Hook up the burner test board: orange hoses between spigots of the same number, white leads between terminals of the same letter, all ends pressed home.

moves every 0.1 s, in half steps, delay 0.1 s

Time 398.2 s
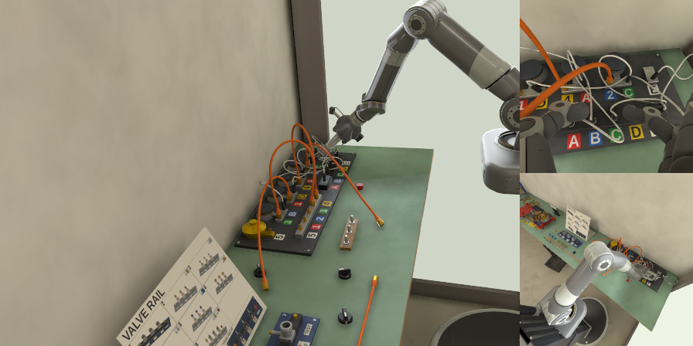C527 R539721716439571534550502587046t500464658i530623659m500533660r470617664e612590644

Rr500521475
Rr500521476
Rr500521476
Rr500521476
R514488510r500521476
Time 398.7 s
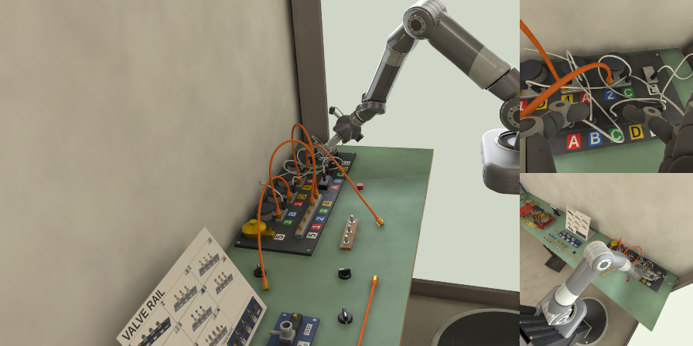C527 R539721716439571534550502586046t500464658i530623659m500533660r470617663e612590644

Rr500521476
Rr500521476
Rr500521476
Rr500521476
Rr500518479
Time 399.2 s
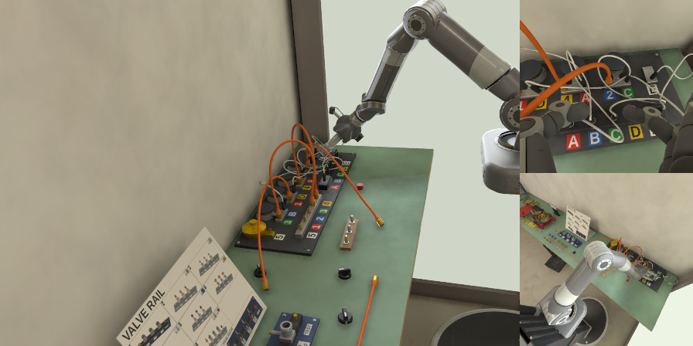C527 R539721716439571534550502586046t500464658i530623659m500533660r470618663e612590644

Rr500518479
Rr500518479
Rr500518479
Rr500518479
Rr500518479
